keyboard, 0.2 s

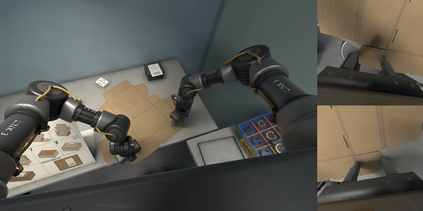R 112 742 367, -4 100 -3, 78 5 63, 61. L -133 742 169, 4 100 4, 78 -6 62, 60. Base. Head -9 57. Camera 756, 0 84 54, 100 0 0

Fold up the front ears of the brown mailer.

R> d3 r1 s16 e3 x1 L> a6 r2 s3 e3
